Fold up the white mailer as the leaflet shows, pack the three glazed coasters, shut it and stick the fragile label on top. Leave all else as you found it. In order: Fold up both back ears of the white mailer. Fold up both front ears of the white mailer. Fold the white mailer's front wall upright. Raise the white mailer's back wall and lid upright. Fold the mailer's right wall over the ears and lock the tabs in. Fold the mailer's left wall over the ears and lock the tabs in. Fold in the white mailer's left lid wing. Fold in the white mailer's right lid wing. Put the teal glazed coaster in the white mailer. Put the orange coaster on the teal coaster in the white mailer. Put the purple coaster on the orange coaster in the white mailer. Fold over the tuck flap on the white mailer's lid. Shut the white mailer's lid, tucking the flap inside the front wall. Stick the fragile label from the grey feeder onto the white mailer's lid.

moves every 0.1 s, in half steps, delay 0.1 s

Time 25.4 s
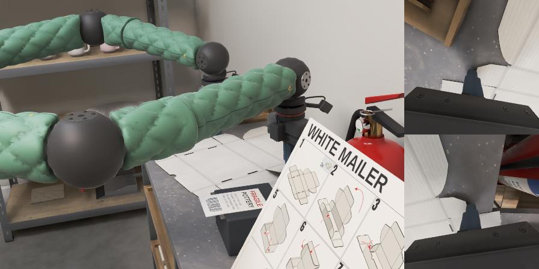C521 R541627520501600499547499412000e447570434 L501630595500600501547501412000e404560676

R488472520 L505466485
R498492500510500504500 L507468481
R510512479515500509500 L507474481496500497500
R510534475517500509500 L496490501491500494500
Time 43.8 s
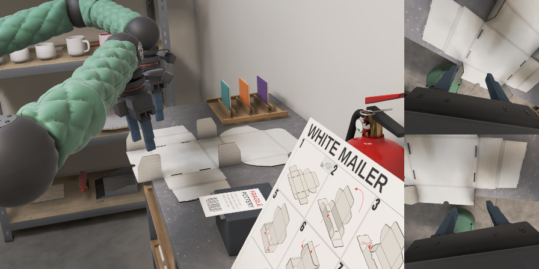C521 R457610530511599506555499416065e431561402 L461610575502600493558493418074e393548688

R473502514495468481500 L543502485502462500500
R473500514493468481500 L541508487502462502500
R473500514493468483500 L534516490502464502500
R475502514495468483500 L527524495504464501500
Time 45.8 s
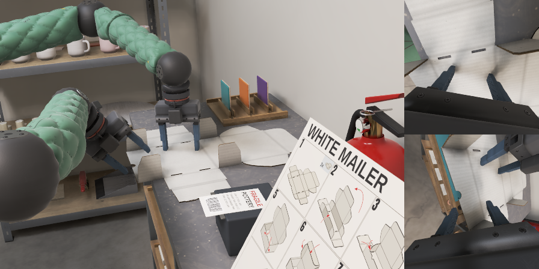C521 R453628544556576533575436519065e432567402 L476632572500600500599500485074e405554674

R535540522
R524520516
R506484503
R495460493
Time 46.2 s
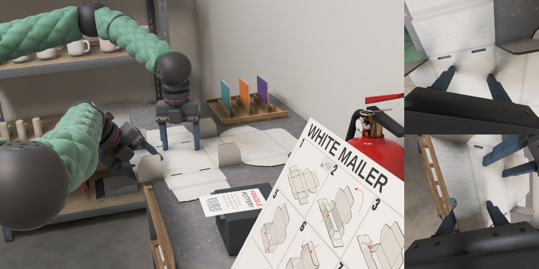C521 R458632547556575534574436520066e433570404 L476632572500600500599500485074e405554674

R493454491
R495466495
R496480499
hold
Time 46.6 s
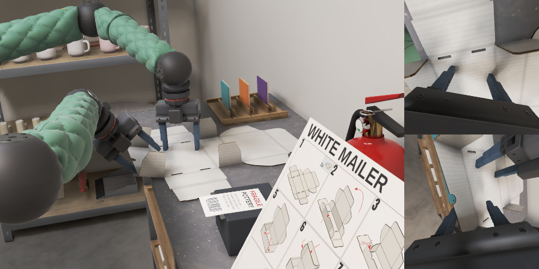C521 R457626545556575534574436520066e432567403 L476632572500600500599500485074e405554674

hold
hold
R498496502500498500460
R498496502500498500460e500496500
R500496500500500500460
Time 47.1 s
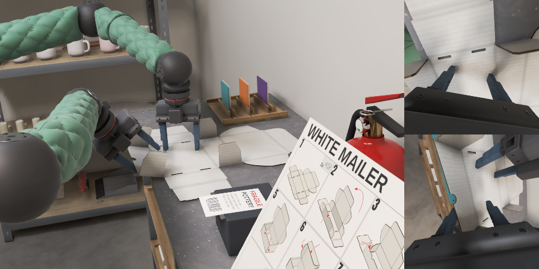C521 R457626545556575534574436521043e432566402 L477632572500600500599500485074e405555674

R502496502500502500460
R502496502500500500475
hold
hold
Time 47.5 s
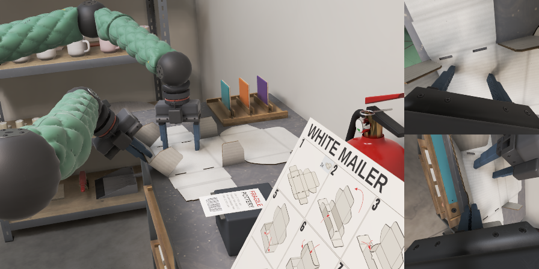C521 R458625545557575534573435521003e432565402 L476632572500600500599500485074e405555674

R494504501499502504500
R494504501499502504500 L498500502
L498492502
R496498501498502514500 L500464502500498502500
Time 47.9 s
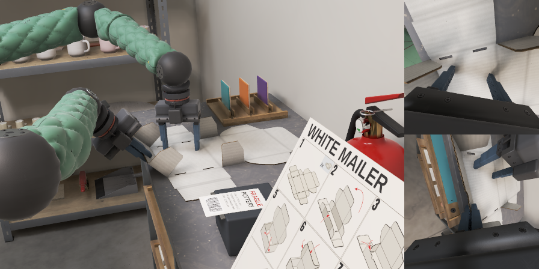C521 R458624545558574534572434521003e432566403 L476632572500600500599500485074e405555674

R496486499493502527500 L504422503499494506500
R498480500490502537500 L514402513499490508500e502464490
R504484503489502539500 L525410529498490510500e502468490
R507490505492502537500 L540438548498490510500
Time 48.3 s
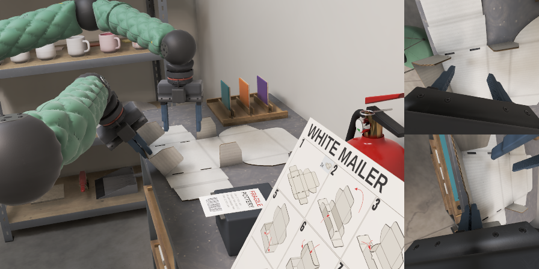C521 R458622545543585530583450524002e432561404 L479616574495600499599504490074e404549674

R511496506492500537500 L555472566498490510500
R513494506489500539500 L566494576499490508500
R511494506490500537500 L567510572499492508500
R510494504490500537500e519500532 L550512553
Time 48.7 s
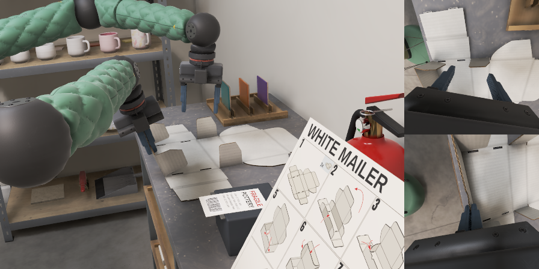C521 R461621546515597522594480527002e436557410 L494612590487599497599513498074e404549674

R510496504492500537500e520504536 L520506524500498502500
R506498503493500527500
R500506502498500514500
R498510502
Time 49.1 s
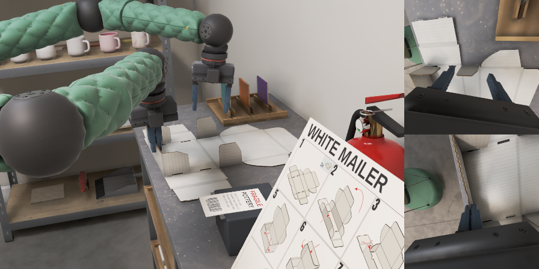C521 R463621547496598517596499527002e438557415 L497613593486599496599514499074e405550673

R498510500
R498512500
hold
hold
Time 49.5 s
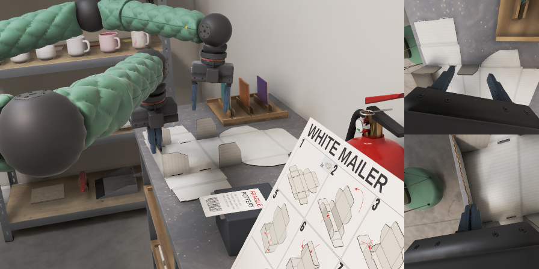C521 R463621547496599516596499527002e438557415 L496613593486599496599514499074e405550673

hold
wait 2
L490542496500498498500
R498512500 L481580493e506542501
L479566494500498500500e504532501
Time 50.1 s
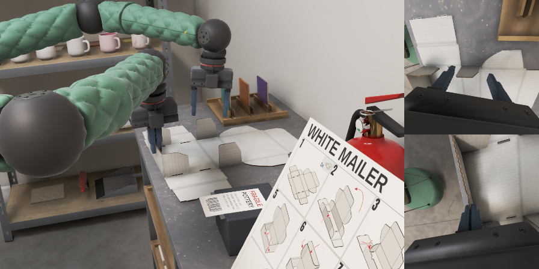C521 R463621547496599516596499527002e438557415 L495620592487599497599513500074e405552674

L479522494
L479498494
R498512500 L478492496
L479488494
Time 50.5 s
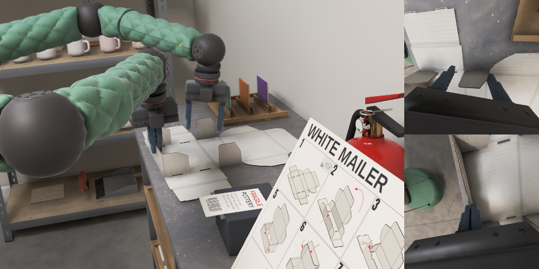C521 R463621547496599516596499528002e438557415 L491625591487599496599513500075e403554676

L479484494
L479478492500498502500
L479476492500496502500
L477476490500490502500
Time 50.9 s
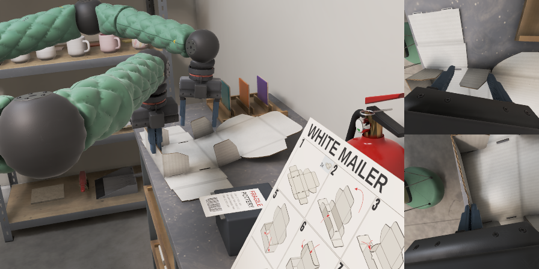C521 R462621547495598516596500529002e438557415 L487621590488599497599512503075e402552678

L474476485502484502500
L471480483502480500500
L469484482503476496500
L467488482505476495500
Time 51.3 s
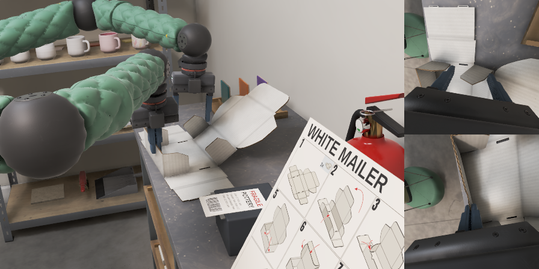C521 R462621547495598517596500529002e438557415 L482617587490599497598510518075e400549679

L469492482505480495500
L470496485503488494500
L468500488501494494500
L467502490501498494500
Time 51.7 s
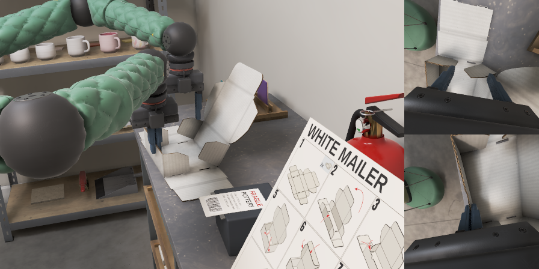C521 R462621547495598517596500529002e438557415 L477616584496600499596504528075e399547680

L469506493501500494500e498496502
L473508491501500496500e497500504
L475508494500500498500
L481510495
